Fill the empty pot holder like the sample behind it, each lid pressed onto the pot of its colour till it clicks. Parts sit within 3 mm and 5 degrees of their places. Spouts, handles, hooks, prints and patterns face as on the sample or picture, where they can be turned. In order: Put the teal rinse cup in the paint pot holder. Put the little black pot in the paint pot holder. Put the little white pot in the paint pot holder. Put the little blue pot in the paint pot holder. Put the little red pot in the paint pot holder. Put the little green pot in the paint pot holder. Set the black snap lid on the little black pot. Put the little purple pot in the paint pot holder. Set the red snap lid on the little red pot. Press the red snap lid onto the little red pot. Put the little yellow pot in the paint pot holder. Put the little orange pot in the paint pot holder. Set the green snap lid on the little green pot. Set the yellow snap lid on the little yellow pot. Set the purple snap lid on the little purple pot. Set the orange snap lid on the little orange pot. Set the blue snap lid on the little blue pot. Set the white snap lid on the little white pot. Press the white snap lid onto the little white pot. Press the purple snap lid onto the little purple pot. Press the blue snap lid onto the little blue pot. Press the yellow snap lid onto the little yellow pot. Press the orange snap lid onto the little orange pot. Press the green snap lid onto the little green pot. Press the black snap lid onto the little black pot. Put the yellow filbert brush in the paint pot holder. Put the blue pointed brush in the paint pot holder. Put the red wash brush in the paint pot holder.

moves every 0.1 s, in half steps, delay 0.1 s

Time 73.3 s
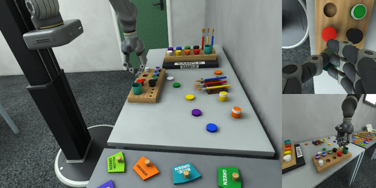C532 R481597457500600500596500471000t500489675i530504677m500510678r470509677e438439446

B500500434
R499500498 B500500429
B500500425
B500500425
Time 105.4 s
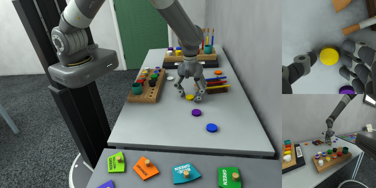C532 R545626435500600500590500457041t500466676i530530678m500531678r470531678e486482409

R500504500t500501500i500499500m500499500r500499500
Rt500503499i500498499m500498499r500498499
Rt500504499m500497499
hold
Ri500499500r500499500
hold
R500498500
R498482501i500499500
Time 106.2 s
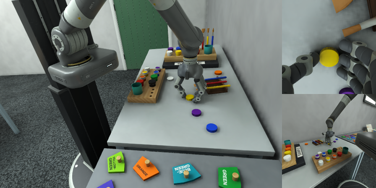C532 R545626435500600500590500457036t500469675i530527678m500529678r470527677e486482409

R494462505
R478444524
R461436545500498500500
R446444563500496500500e459448530
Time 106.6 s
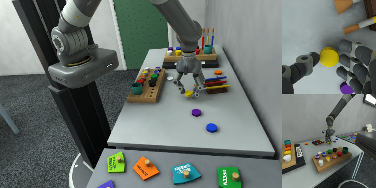C532 R542617438500600500590500457036t500470675i530526678m500529678r470527677e479473412

R436458576e465456534
R432470581501496502500e470462540
R431478583e474466543
R429484584501498502500e478472543
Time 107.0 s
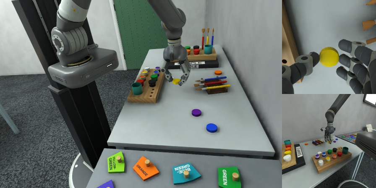C532 R528608455501600500592500460036t500470675i530526678m500529678r470527677e472464421

R429486584500496500500e481476544
R429490584501496502500
R429492584501496502500
R429494584501496502500
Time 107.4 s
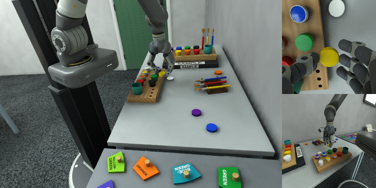C532 R512606474500600500592500462036t500470675i530526678m500529678r470527677e468459432

R429498584
R432504581500496500500
R437510574
R454518553
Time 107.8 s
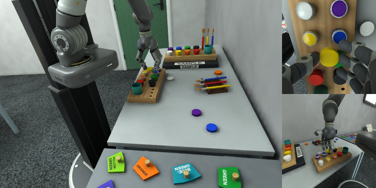C532 R496606492501600499594499465036t500470675i530526678m500529678r470527677e466457444

R476524529
R491516509
R498506501503498501500
hold
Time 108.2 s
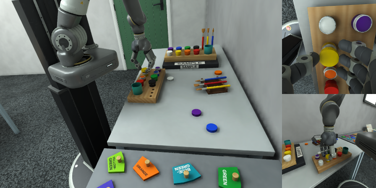C532 R491609498500600499594499465036t500470675i530526678m500529678r470527677e469458448

hold
R500506500
R500512500
R502516499
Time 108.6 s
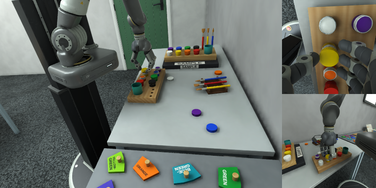C532 R491610498500600500594500465036t500470675i530526678m500529678r470527677e470459448

R502518499t500502500e517512503
R500512500t500501500m500499500e513510500
Rt500499500i500501500m500501500r500501500
R500500500t500498500i500503500m500502500r500503500
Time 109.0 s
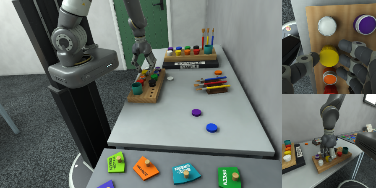C532 R492613498500600500594500465037t500469676i530526678m500529678r470527677e472461448

Rt500496500i500504500m500503500r500504500
hold
Rt500498500i500504500r500502500
R500498500t500499500r500502500
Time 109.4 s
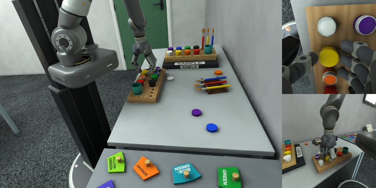C532 R492614498500600500594500465043t500466676i530530678m500532678r470531677e473461448

R501484497i500503500
R506470489t500498500i500503500m500501500r500502500
R520470462
R535478437m500501500
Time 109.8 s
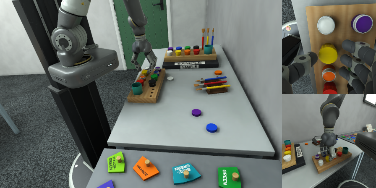C532 R493609496501600500594500466045t500465676i530533678m500533678r470533678e468458444

R546486419m500501500
R551494410
R553500407
R553502407
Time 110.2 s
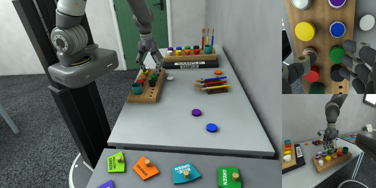C532 R503607478500600501594500466046t500464676i530534678m500534678r470533678e466457432

R553504407e503512446
R552506407e505516445
R553508407e507518448
R553508407e507520453
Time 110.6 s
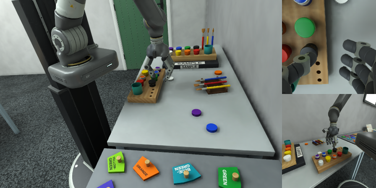C532 R515608457500600501594500466046t500464676i530534678m500534678r470533678e467461419

R553510407e507522455
R552510407e509526454
R552512407e509528454
R552512407e512530455
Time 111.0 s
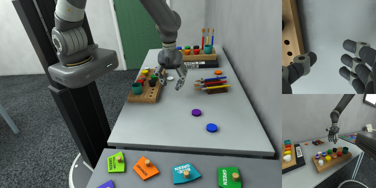C532 R527610436500600501594501466046t500464676i530534678m500534678r470533678e469467408

R552514409e513534456
R552518409e515538457
R551522412e516540459
R546524419e518540463
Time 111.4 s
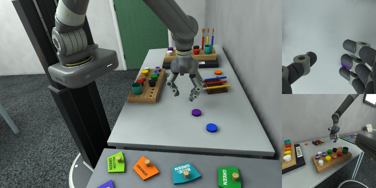C532 R539614416500600501594501466046t500464676i530534678m500534678r470533678e472476398

R532526441e516534473
R518524467e513524485
R507514488
hold
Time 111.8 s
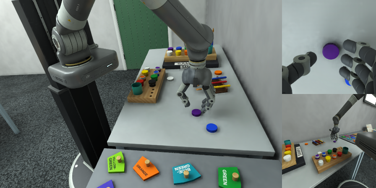C532 R545619404500600501594501465047t500464676i530534678m500534678r470533678e475482393

hold
hold
R501508502
R501520502
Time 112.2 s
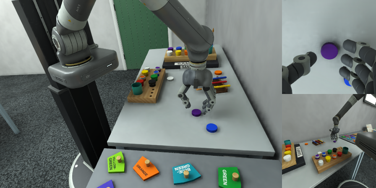C532 R545619404500600500594500465047t500464676i530534678m500534678r470533678e475482393

R500528500
R499530498t500504500i500497500m500496500r500497500
R499522498t500505500i500496500m500495500r500496500
R500512500i500496500m500495500
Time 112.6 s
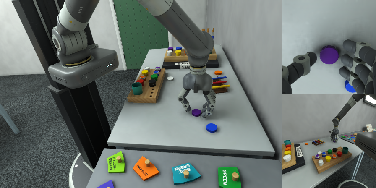C532 R545626404500600500594500465043t500465676i530533678m500532678r470532678e478485393

Rt500504500i500496500m500496500r500496500
Rt500501500i500501500m500499500r500501500
Rt500503499i500500501m500498499r500500501
Ri500501500
Rt500504499i500498500m500497499r500499500
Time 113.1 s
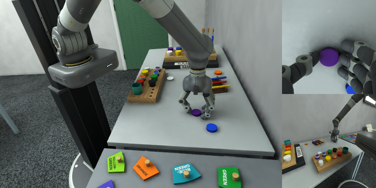C532 R545626404500600500594500465036t500469675i530530678m500529678r470530678e478485393

hold
R501498502t500503500
R500484504r500499500
R496468511m500496500
R487462537500498500500r500499500
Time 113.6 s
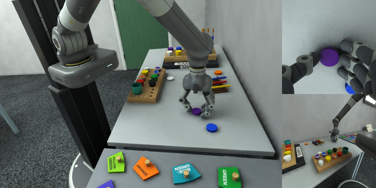C532 R545623405500600500594500466036t500470676i530529678m500529678r470529678e477483394

R479462567500496500500i500499500r500499500
R471468589500492500500e491464537
R469476599500490500500e496468539
R467482599501490502500e501474544
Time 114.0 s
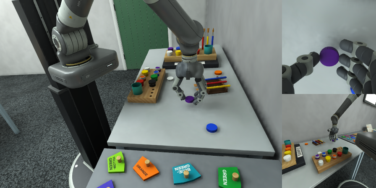C532 R539616423501600500596499471036t500470676i530528678m500529679r470528678e475474402

R469484603501490502500e502476546
R469486603500490500500e504478547
R466486602500490500500e506482546
R466488602501490502500
